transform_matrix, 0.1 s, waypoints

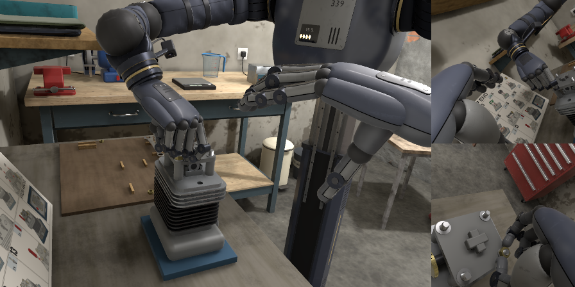R 545 -26 1053, -1 0 -100, -20 98 0, 5, tips 18 33 106, 18 63 108, 7 43 67, -10 40 60, -22 40 54. L 594 196 1166, 3 -64 -76, -4 76 -65, 96, tips 15 12 123, 21 -106 124, 4 -107 125, -13 -107 121, -28 -103 103. Base. Camera 895 335 1286, -72 -58 -36, -65 76 7
right matrix: -0.981 -0.196 -0.006 0.545 -0.196 0.981 -0.002 -0.026 0.007 -0.001 -1.000 1.053; gripper: 0.005; thumb: 0.018 0.033 0.106; index: 0.018 0.063 0.108; middle: 0.007 0.043 0.067; ring: -0.010 0.040 0.060; little: -0.022 0.040 0.054
left matrix: -0.999 -0.036 0.032 0.594 -0.048 0.763 -0.645 0.196 -0.001 -0.646 -0.764 1.166; gripper: 0.096; thumb: 0.015 0.012 0.123; index: 0.021 -0.106 0.124; middle: 0.004 -0.107 0.125; ring: -0.013 -0.107 0.121; little: -0.028 -0.103 0.103
base: 0.000 0.000 0.000

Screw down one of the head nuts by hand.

right matrix: -0.912 -0.411 -0.002 0.545 -0.411 0.912 0.004 -0.025 0.000 0.004 -1.000 1.053; gripper: 0.000; thumb: 0.018 0.038 0.104; index: 0.018 0.058 0.106; middle: 0.007 0.043 0.072; ring: -0.010 0.041 0.064; little: -0.021 0.040 0.058
left matrix: -0.999 -0.038 0.031 0.594 -0.049 0.764 -0.643 0.196 0.001 -0.644 -0.765 1.165; thumb: 0.016 0.012 0.123; middle: 0.004 -0.106 0.125; little: -0.028 -0.105 0.103
